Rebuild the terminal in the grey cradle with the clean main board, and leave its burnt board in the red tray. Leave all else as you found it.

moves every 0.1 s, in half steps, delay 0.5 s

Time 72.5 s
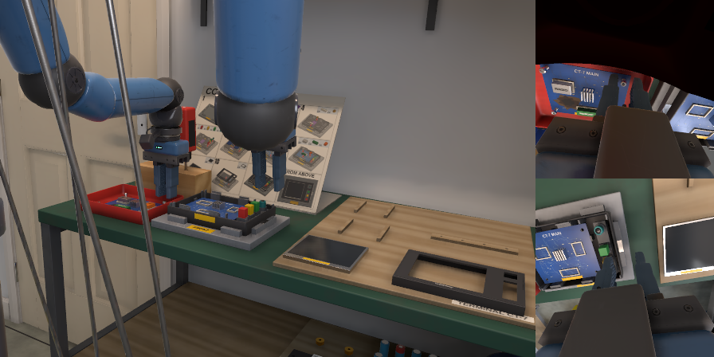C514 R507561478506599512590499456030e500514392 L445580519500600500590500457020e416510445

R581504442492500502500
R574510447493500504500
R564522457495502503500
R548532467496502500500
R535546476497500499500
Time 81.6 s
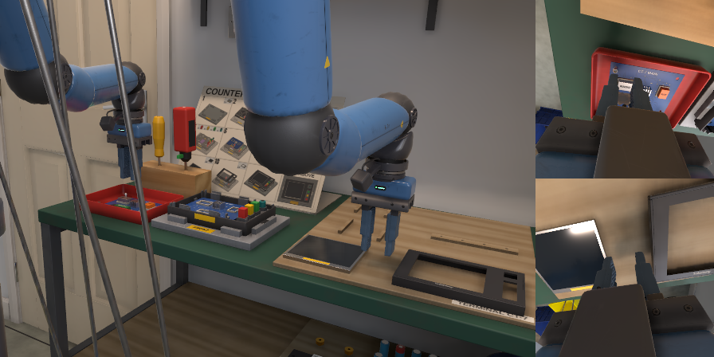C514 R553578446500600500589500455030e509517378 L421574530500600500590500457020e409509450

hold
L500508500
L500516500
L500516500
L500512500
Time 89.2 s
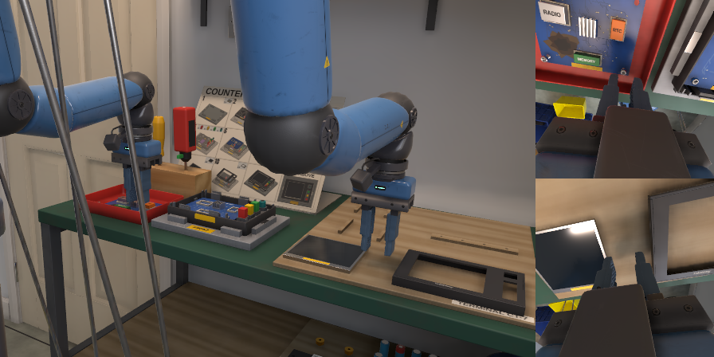C514 R553578446500600500589500455030e509517378 L435578496500600500590500457020e407518422

L501514502
L500510500
L500506500
hold
hold
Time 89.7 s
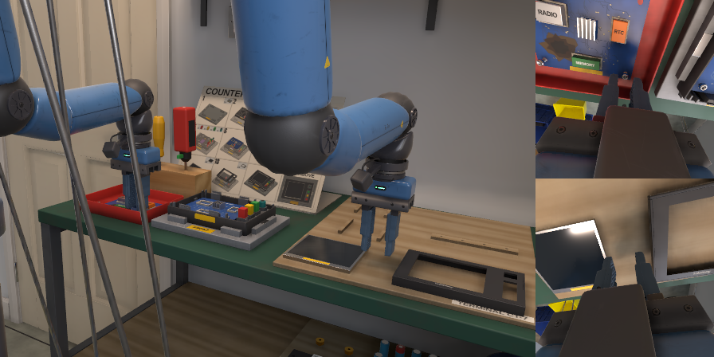C514 R553578446500600500589500455030e509517378 L434581496500600500590500457020e407518421

L500500500500500500480
hold
hold
hold
hold
hold
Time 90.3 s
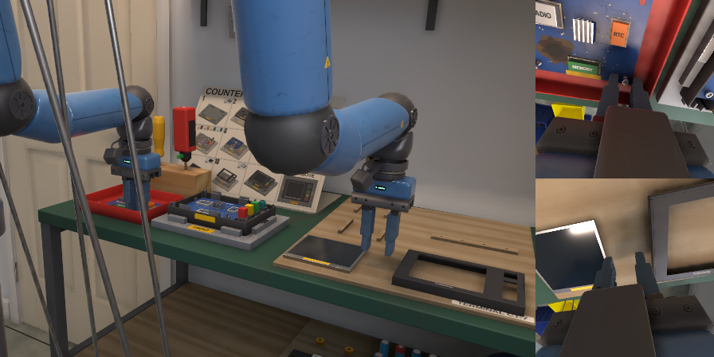C514 R553578446500600500589500455030e509517378 L434583497500600500591500458020e407518422

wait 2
L500484500
L500466500
L506444499
L520432499
L551440499
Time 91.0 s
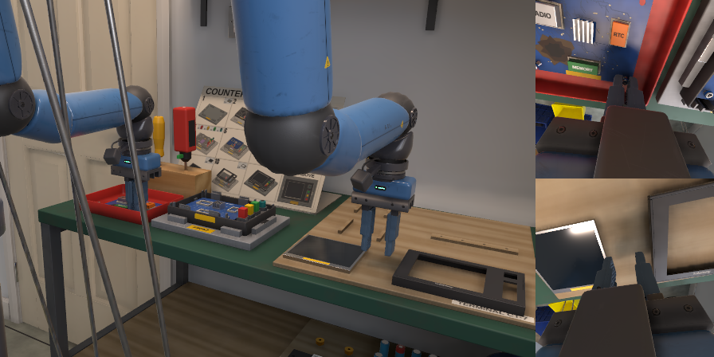C514 R553578446500600500589500455030e509517378 L434583497500600500591500458008e407518422

L579458501
L597478503500502500500
L607492500
L609496499
L610496501
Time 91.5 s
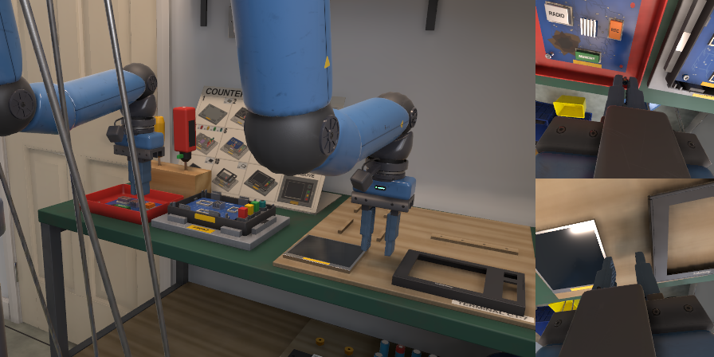C514 R552578446500600500589500455030e509517379 L438571496500600501591500458008e407518422

L608494502
L607494500
L598500500
L583508501499502498500
L555522499
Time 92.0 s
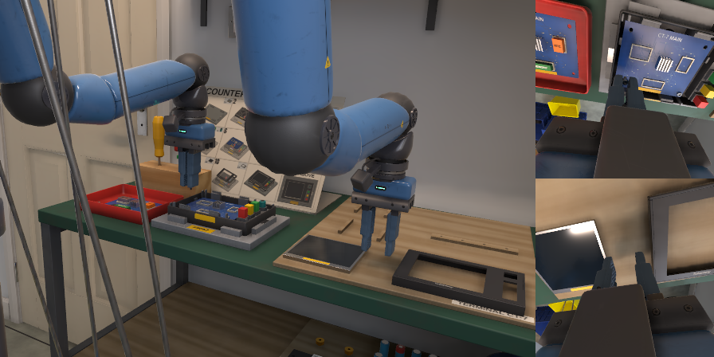C514 R553578446500600500589500455030e509517379 L465566497499600501590501457008e417515431

L529536499
L509536500
L501526502
L500514500
hold
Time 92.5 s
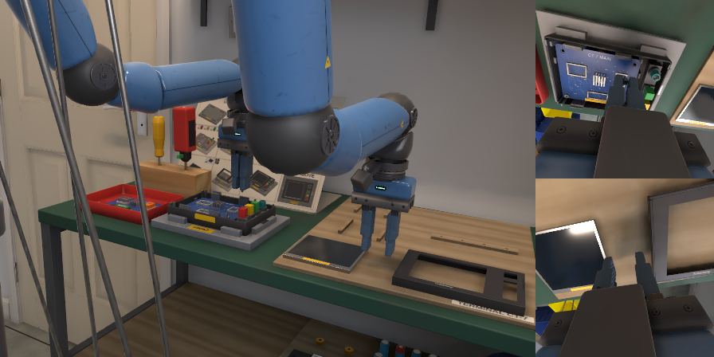C514 R553578446500600500589500455030e509517378 L491567497500600500590500456008e433508441

hold
hold
L497500499
L497502499
L499504498
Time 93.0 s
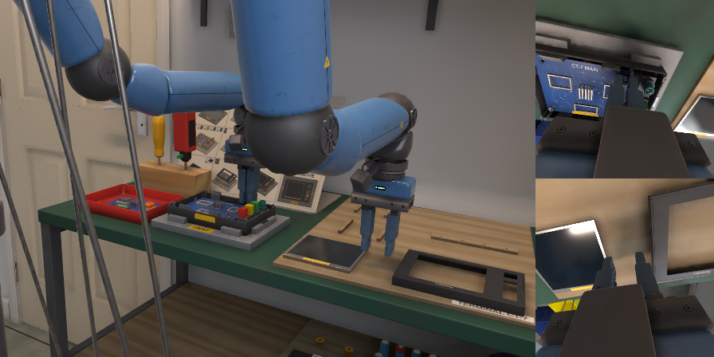C514 R552578446500600500589500455030e509517378 L494574497500600500590500456008e436506442

L499506498
L500506500
L500506500
L500506500
L500506500
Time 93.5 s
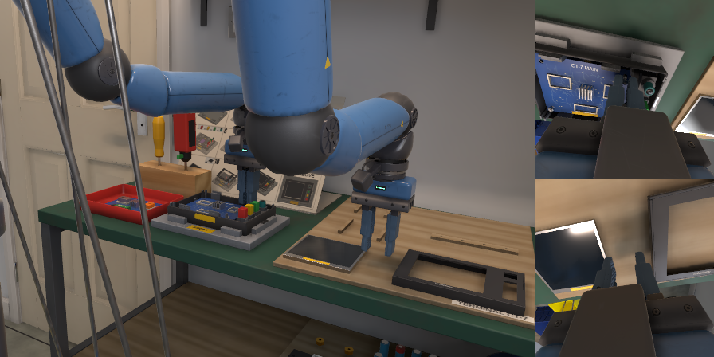C514 R553578446500600500589500455030e509517378 L494575497500600500590500456008e436506442

hold
hold
L499500498
hold
hold
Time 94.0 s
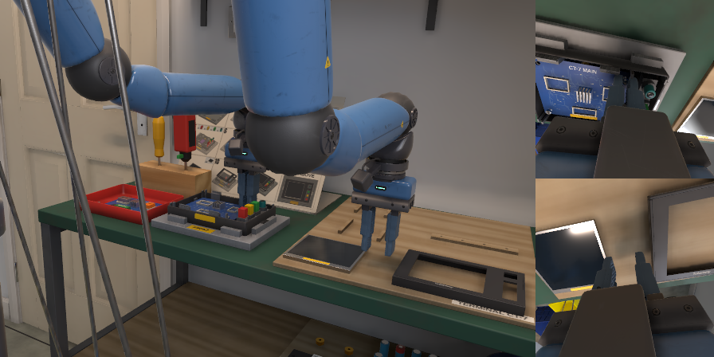C514 R553578446500600500589500455030e509517378 L494577497500600500590500456008e436506442

hold
L499500498501500502510
L499500498501500502505
hold
hold
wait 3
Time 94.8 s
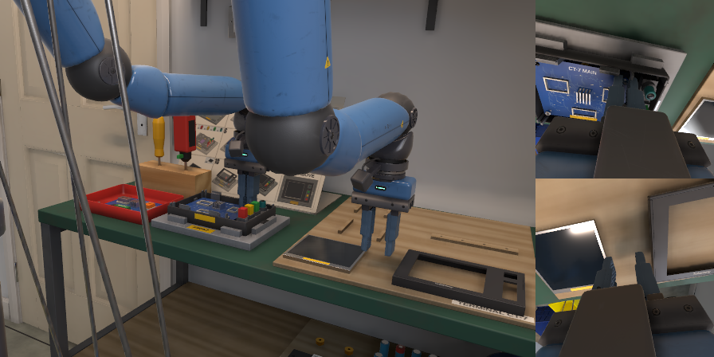C514 R553578446500600500589500455030e509517379 L494577497500600501590501456008e436506442

hold
L500492500
L500478500
L496462502
L489452501
L469460504500500500507
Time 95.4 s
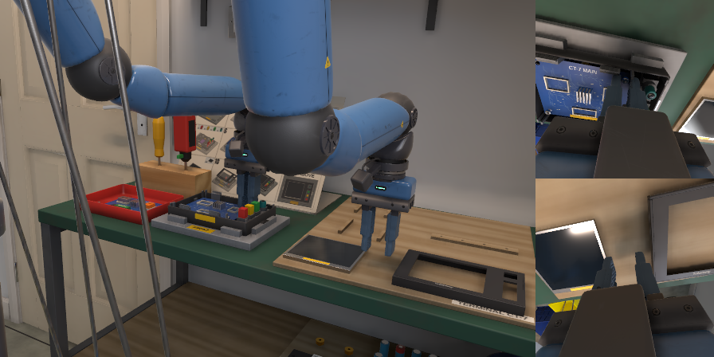C514 R553578446500600500589500455030e509517378 L494577496500600501590501456013e436506442

L438480511
L412496512
L400504514
L394506515
L392506516
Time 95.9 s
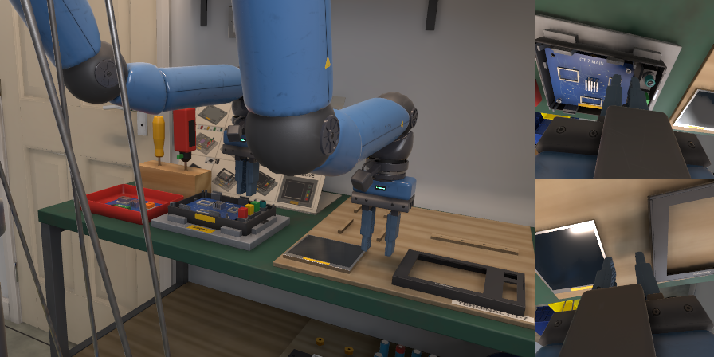C514 R553578446500600500589500455030e509517378 L492568497500600501590500456013e435507441

L394506515
L394506515
L394506515498498501500
L391506514
L392506516
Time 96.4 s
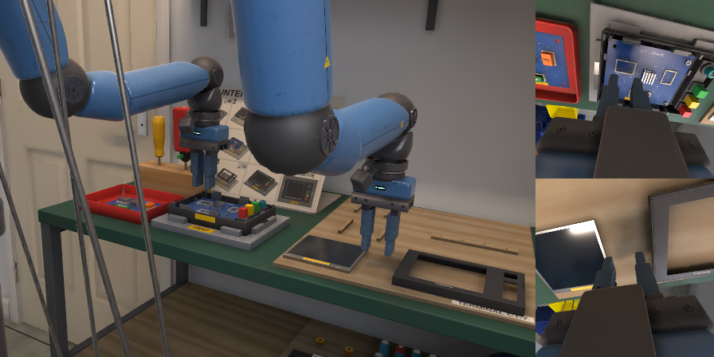C514 R552578446500600500589500455030e509517379 L466568501500600501590500456020e422513436

L394504517
L398506515
L406508513501498502500
L423514512
L444524508
